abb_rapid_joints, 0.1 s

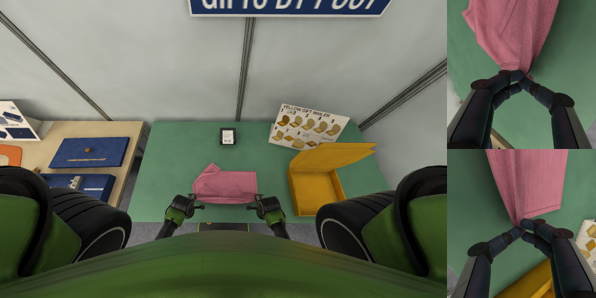R joints -11 -40 113 1 -80 12, 243 -202 76, 55 -1 -84, 84 -1 55, 0, tips 0 -7 142, 12 7 144, -12 7 144. L joints -21 -39 113 2 -80 20, 248 181 75, 55 0 -84, -84 1 -55, 0, tips 0 5 142, 12 -5 144, -12 -5 144. Torso joints 806. Base. Head 0 62. Camera 94 0 993, 47 0 -88, 0 -100 0
T_ROB_R: MoveAbsJ [-11.3,-40.3,113.3,1.2,-79.9,11.6], vmax, fine, tool0;
T_ROB_R: g_MoveTo 0.0;
T_ROB_R: Set_thumb [0.0,-6.5,142.1];
T_ROB_R: Set_index [11.5,6.6,144.4];
T_ROB_R: Set_middle [-11.5,6.6,144.1];
T_ROB_L: MoveAbsJ [-20.7,-38.8,112.6,2.3,-80.1,19.7], vmax, fine, tool0;
T_ROB_L: g_MoveTo 0.0;
T_ROB_L: Set_thumb [0.0,5.1,141.9];
T_ROB_L: Set_index [11.5,-4.9,144.1];
T_ROB_L: Set_middle [-11.5,-5.0,144.2];
Set_torso [806.2];
Set_base [0.0,0.0,0.0];
Set_head [0.0,62.0];

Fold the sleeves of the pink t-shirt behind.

T_ROB_R: MoveAbsJ [-13.5,-41.0,109.3,2.1,-77.5,13.4], vmax, fine, tool0;
T_ROB_R: Set_thumb [0.0,10.5,132.6];
T_ROB_R: Set_index [11.5,-7.4,137.4];
T_ROB_R: Set_middle [-11.5,-7.2,137.3];
T_ROB_L: MoveAbsJ [-23.7,-39.3,108.7,3.8,-78.3,22.2], vmax, fine, tool0;
T_ROB_L: Set_thumb [0.0,-11.6,132.2];
T_ROB_L: Set_index [11.5,8.5,137.3];
T_ROB_L: Set_middle [-11.5,8.6,137.3];
